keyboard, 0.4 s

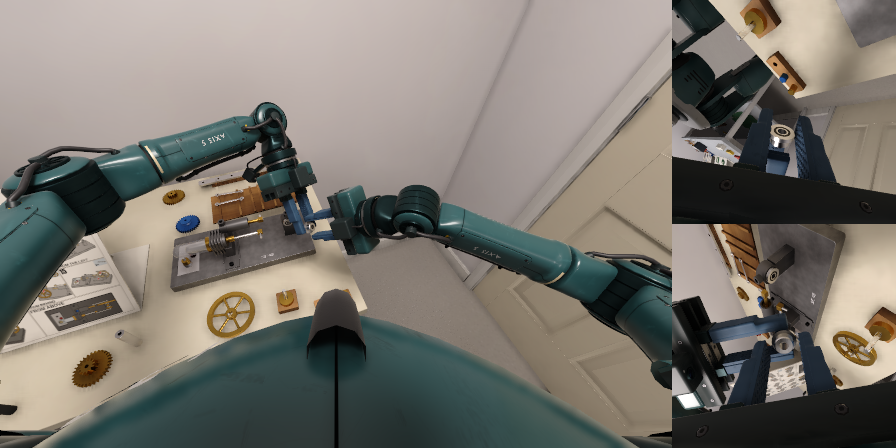R -40 394 323, -76 57 33, 33 76 -56, 29. L -64 407 336, 32 76 -56, 56 32 76, 23. Base. Head 0 50. Camera 561, 0 77 64, 100 0 0

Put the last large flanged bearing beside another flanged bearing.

R> d28 r20 s12 L> a3 r5 w4 i2 e2 l1 x22
